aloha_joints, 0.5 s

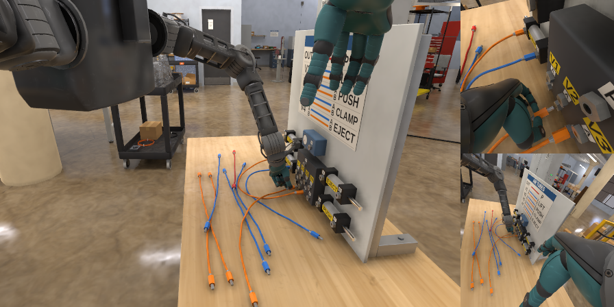R joints 107 62 -94 95 -53 75 148, 512 -244 513, -17 7 -98, 39 92 0, 96, tips 15 -12 123, 21 106 124, 4 106 125, -13 107 122. L joints 68 51 -121 92 -134 55 10, 476 357 22, 46 -25 -85, 32 -85 42, 2, tips 18 -35 107, 20 -58 109, 7 -45 63, -10 -43 56. Torso joints 570. Base. Camera 478 -629 575, -22 90 -38, 97 24 0
[1.193, 0.893, -2.107, 1.600, -2.347, 0.967, 0.173, 0.02, 0.018, -0.035, 0.107, 0.020, -0.058, 0.109, 0.007, -0.045, 0.063, -0.010, -0.043, 0.056, 1.869, 1.086, -1.640, 1.652, -0.923, 1.301, 2.585, 1.00, 0.015, -0.012, 0.123, 0.021, 0.106, 0.124, 0.004, 0.106, 0.125, -0.013, 0.107, 0.122, 0.570, 0.000, 0.000, 0.000]

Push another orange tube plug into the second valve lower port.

[1.205, 0.897, -2.101, 1.579, -2.323, 0.956, 0.132, 0.00, 0.020, -0.048, 0.100, 0.021, -0.045, 0.101, 0.007, -0.045, 0.063, -0.010, -0.043, 0.056, 1.869, 1.085, -1.639, 1.651, -0.923, 1.301, 2.585, 1.00, 0.015, -0.012, 0.123, 0.021, 0.106, 0.124, 0.004, 0.106, 0.125, -0.013, 0.107, 0.122, 0.570, 0.000, 0.000, 0.000]
